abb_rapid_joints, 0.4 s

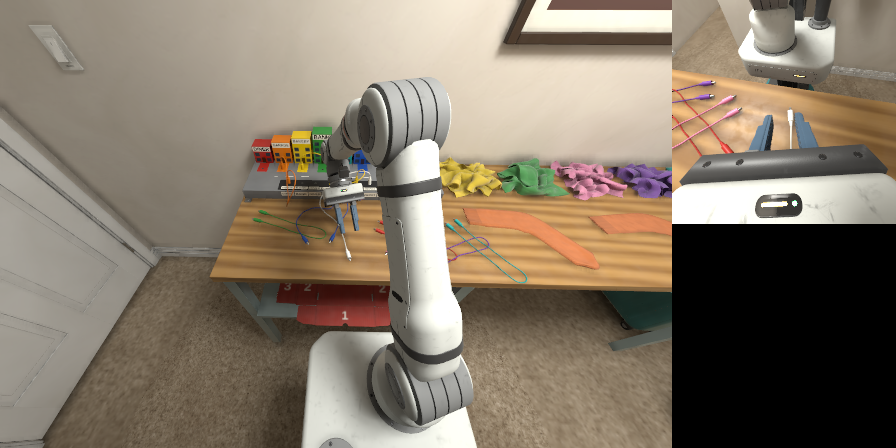R joints -18 32 100 2 98 1, 414 121 79, -74 -20 -64, -28 96 1, 31. Torso joints 350. Base. Camera 2 152 578, 65 1 -76, 2 -100 0
MoveAbsJ [-17.7,31.6,100.0,1.8,98.3,0.7], vmax, fine, tool0;
g_MoveTo 30.5;
Set_torso [350.1];
Set_base [0.0,0.0,0.0];

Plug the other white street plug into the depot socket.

MoveAbsJ [-19.0,33.8,103.5,3.5,95.1,3.2], vmax, fine, tool0;
